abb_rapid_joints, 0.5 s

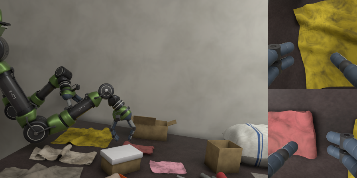R joints 13 22 105 -19 -83 -160, 618 -392 57, 10 -9 -99, -77 62 -13, 43, tips 0 -31 146, 12 29 147, -12 30 147. L joints -28 17 121 44 -110 80, 504 -93 120, 51 -35 -79, -72 -67 -17, 54, tips 0 36 146, 12 -35 147, -12 -35 147. Torso joints 346. Camera 80 -1264 444, 55 83 -14, 84 -54 8
T_ROB_R: MoveAbsJ [13.0,22.1,104.9,-19.3,-82.9,-159.9], vmax, fine, tool0;
T_ROB_R: g_MoveTo 43.1;
T_ROB_R: Set_thumb [0.0,-30.7,145.9];
T_ROB_R: Set_index [11.5,29.4,147.0];
T_ROB_R: Set_middle [-11.5,29.6,147.0];
T_ROB_L: MoveAbsJ [-27.7,17.2,120.5,44.1,-110.5,80.4], vmax, fine, tool0;
T_ROB_L: g_MoveTo 54.4;
T_ROB_L: Set_thumb [0.0,36.3,145.7];
T_ROB_L: Set_index [11.5,-35.3,146.6];
T_ROB_L: Set_middle [-11.5,-35.2,146.6];
Set_torso [346.1];

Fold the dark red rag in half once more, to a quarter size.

T_ROB_R: MoveAbsJ [14.3,42.8,83.7,-24.8,-95.9,-166.5], vmax, fine, tool0;
T_ROB_R: g_MoveTo 43.5;
T_ROB_R: Set_thumb [0.0,-30.9,145.8];
T_ROB_R: Set_index [11.5,29.7,146.9];
T_ROB_R: Set_middle [-11.5,29.9,147.0];
T_ROB_L: g_MoveTo 55.1;
T_ROB_L: Set_thumb [0.0,37.0,145.7];
T_ROB_L: Set_index [11.5,-35.7,146.7];
T_ROB_L: Set_middle [-11.5,-35.9,146.6];
